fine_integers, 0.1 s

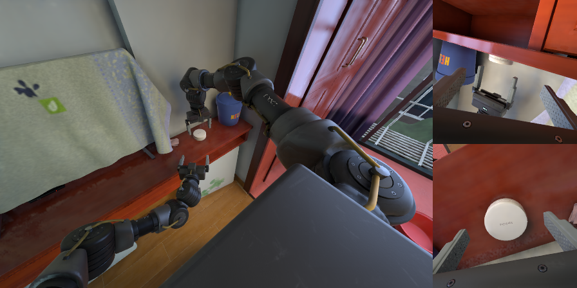R 657 -360 69, 2 0 -100, 16 99 0, 110. L 524 -240 35, 77 -61 -18, 62 79 0, 110. Camera 111 -50 612, 54 -42 -73, -62 -79 0
65746,-36000,6946,2566,31086,8,11000,52417,-24033,3488,5834,16729,-4824,11000

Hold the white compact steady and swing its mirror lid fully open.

66940,-36159,4519,2439,31219,-26,9000,52496,-23999,3439,5829,16737,-4833,11000
